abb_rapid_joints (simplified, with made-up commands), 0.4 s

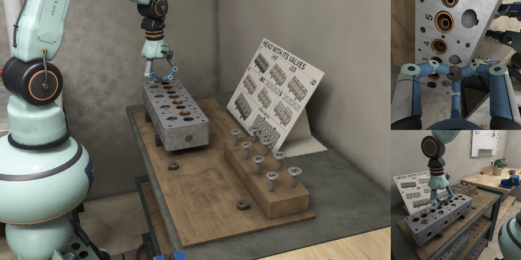R joints -31 15 116 -4 45 -135, 356 217 180, -1 0 -100, -98 19 1, 25, tips 0 -22 132, 14 9 130, -19 11 132. Torso joints 313. Base. Camera 147 -1128 681, 21 86 -45, 97 -26 -4
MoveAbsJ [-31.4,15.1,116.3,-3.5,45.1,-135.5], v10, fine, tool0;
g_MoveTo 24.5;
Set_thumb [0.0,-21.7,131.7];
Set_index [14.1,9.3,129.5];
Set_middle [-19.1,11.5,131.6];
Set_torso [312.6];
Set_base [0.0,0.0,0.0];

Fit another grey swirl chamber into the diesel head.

MoveAbsJ [-31.1,18.3,118.1,-3.4,39.7,-147.1], v100, fine, tool0;
g_MoveTo 9.9;
Set_thumb [0.0,-4.7,118.9];
Set_index [2.6,1.3,121.0];
Set_middle [0.1,-5.1,113.6];
Set_base [-0.2,0.0,0.0];
